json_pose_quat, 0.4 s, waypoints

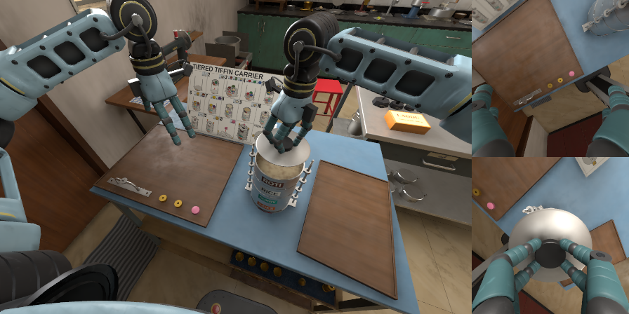R 484 -2 269, 0 0 -100, 74 -67 0, 25, tips 19 -20 130, 19 21 130, -19 23 131, -19 -23 131. L 444 290 293, 0 0 -100, -57 -82 0, 112, tips 19 86 119, 19 -86 119, -19 -86 119, -19 87 119. Base. Head 16 48. Camera 130 23 582, 64 18 -75, 27 -96 0
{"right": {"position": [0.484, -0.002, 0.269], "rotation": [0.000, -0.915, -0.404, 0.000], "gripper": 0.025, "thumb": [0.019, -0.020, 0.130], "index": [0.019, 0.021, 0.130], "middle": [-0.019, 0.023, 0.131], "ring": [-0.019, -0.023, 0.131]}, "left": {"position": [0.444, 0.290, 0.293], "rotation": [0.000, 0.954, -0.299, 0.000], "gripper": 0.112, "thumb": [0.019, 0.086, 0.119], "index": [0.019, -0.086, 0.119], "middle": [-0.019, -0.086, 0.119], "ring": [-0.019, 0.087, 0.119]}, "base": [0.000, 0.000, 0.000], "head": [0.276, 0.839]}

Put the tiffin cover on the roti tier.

{"right": {"position": [0.484, -0.003, 0.229], "gripper": 0.010, "thumb": [0.019, -0.006, 0.125], "index": [0.021, -0.002, 0.120], "middle": [-0.017, -0.003, 0.120], "ring": [-0.017, 0.002, 0.121]}, "left": {"rotation": [-0.001, 0.954, -0.299, 0.000], "index": [0.019, -0.087, 0.119], "middle": [-0.019, -0.087, 0.118], "ring": [-0.019, 0.086, 0.119]}, "base": [0.000, 0.000, 0.001]}
